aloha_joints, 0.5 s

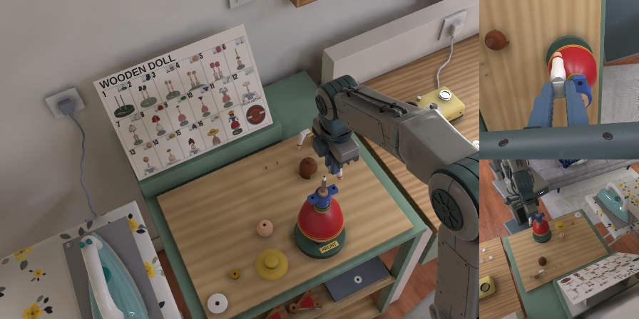R joints 14 11 0 109 0 60 -91, 479 -101 283, -1 0 -100, -98 22 1, 13. Torso joints 492. Camera 71 355 1201, 50 -28 -82, -60 -79 -10
[0.239, 0.193, 0.001, 1.900, 0.000, 1.056, -1.591, 0.12, 0.492]

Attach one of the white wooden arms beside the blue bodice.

[0.193, 0.135, 0.008, 2.010, -0.082, 0.997, -1.491, 0.08, 0.492]
